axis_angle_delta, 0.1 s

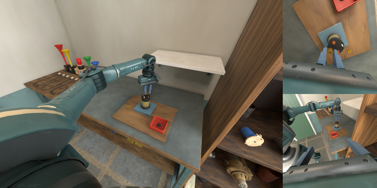R 383 -227 357, 13 89 -43, 99 -11 7, 110. L 592 329 140, 0 1 -100, -83 55 0, 20. Base. Head 34 36. Camera 101 48 536, 67 45 -59, 55 -83 0

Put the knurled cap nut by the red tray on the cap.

right position: 0.1 0.0 0.0
left position: 0.1 -0.1 -0.4; rotation: 0.00 0.02 -1.00 28.9; gripper: 0.0
base: 0.0 0.0 0.0
